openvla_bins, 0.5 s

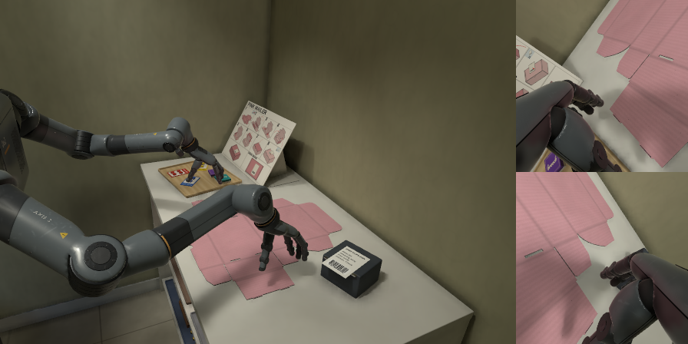R 58 235 949, 0 97 24, 77 -15 62, 96, tips 17 -13 122, 29 106 123, 6 107 125, -18 107 121. L -203 28 1344, -15 85 51, -97 -2 -26, 96, tips 17 13 122, 29 -106 123, 6 -107 125, -18 -107 121. Base. Camera 681, 3 -91 -42

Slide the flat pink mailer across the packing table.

128 128 128 128 128 128 255 128 128 128 128 128 128 128 128 128 128 128 128 173 161 129 133 133 135 255 128 128 128 128 128 128 128 128 128 128 128 128 128 128 128
